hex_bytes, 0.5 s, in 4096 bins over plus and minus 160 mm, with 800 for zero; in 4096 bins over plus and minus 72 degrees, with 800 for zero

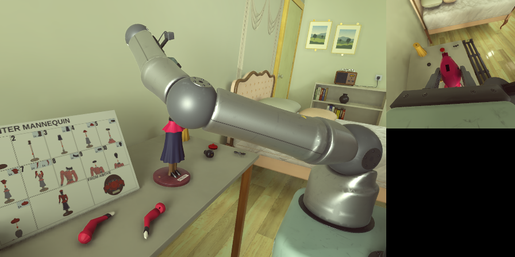R -48 111 911, 50 63 59, 76 1 -65, 47. Base. Camera 487, 2 29 96, 100 -7 0

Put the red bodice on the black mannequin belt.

60C80299C80080080098A800800800
